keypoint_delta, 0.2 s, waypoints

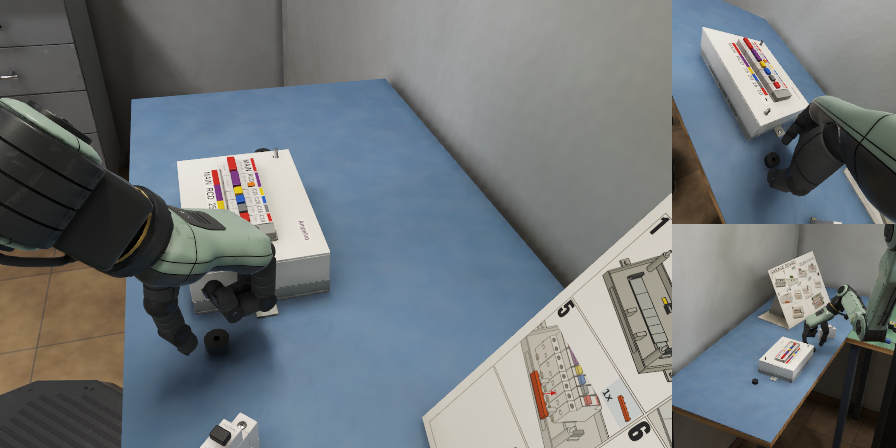R -105 406 368, 0 100 0, 70 0 72, 29, tips 19 23 148, 20 90 150, 8 52 90, -14 48 80. Base. Camera 451, 2 61 79, 100 -3 0

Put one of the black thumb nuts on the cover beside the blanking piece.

R498514500507501505499500497t500505501i500494500m500500500r500500500
